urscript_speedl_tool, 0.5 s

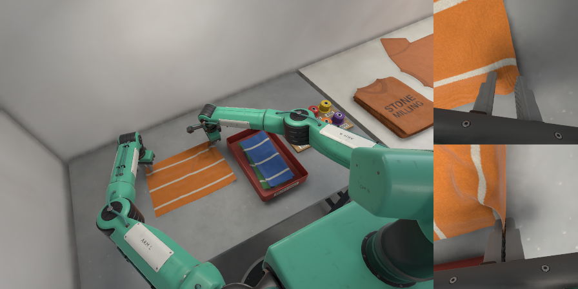R -102 922 690, -2 100 7, -43 -7 90, 2. L -406 925 561, 0 100 1, -100 0 9, 24. Base. Camera 957, -7 80 59, 100 9 0

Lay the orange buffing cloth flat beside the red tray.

speedl(in_tool([0.000, 0.000, 0.000, 0.00, 0.00, 0.00]), a=5) # right
rq_move(254) # right
speedl(in_tool([-0.003, 0.018, -0.025, 0.00, 0.01, -0.01]), a=5) # left
rq_move(176) # left
set_base([0.000, 0.000, 0.000])
